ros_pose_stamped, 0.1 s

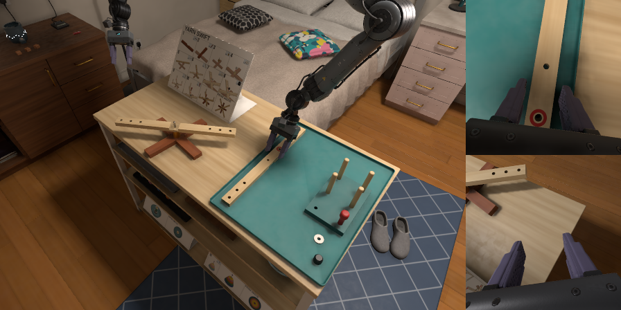R 386 -362 186, 49 37 -79, 60 -80 0, 56. L 275 379 34, 50 -1 -87, -2 -100 0, 49. Base. Camera 948 739 825, -52 -44 -74, -64 76 0
right_pose: {position: {x: 0.3864, y: -0.3623, z: 0.1855}, orientation: {x: -0.897, y: -0.301, z: -0.308, w: 0.103}}
right_gripper: {position: 0.0565}
left_pose: {position: {x: 0.2751, y: 0.3789, z: 0.0344}, orientation: {x: 0.966, y: -0.007, z: 0.259, w: 0.002}}
left_gripper: {position: 0.0492}
base: {forward: 0.0000, left: 0.0000, turn_left: 0.000}

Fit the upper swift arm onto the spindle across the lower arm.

right_pose: {position: {x: 0.3865, y: -0.3624, z: 0.1856}, orientation: {x: -0.897, y: -0.301, z: -0.308, w: 0.103}}
left_pose: {position: {x: 0.2745, y: 0.3797, z: 0.0254}, orientation: {x: 0.966, y: -0.008, z: 0.258, w: 0.002}}
base: {forward: 0.0000, left: -0.0002, turn_left: 0.000}
